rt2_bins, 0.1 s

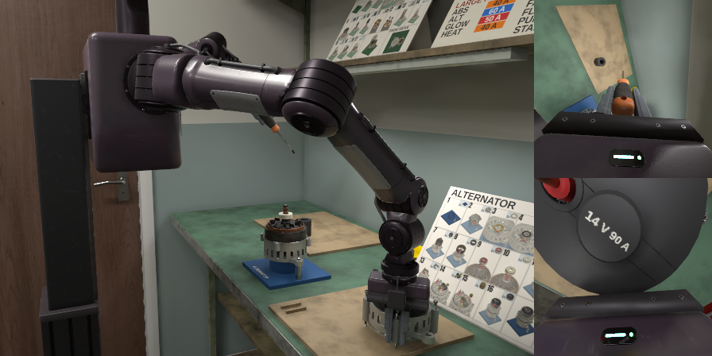R 469 -410 38, 0 1 -100, 71 -71 0, 15. L 514 310 437, 65 -1 -76, 71 -35 61, 31. Base. Camera -94 -1051 494, 40 90 -17, 91 -41 0

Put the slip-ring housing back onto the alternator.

0 128 129 139 128 128 128 255 128 128 128 128 128 128 201 128 128 128
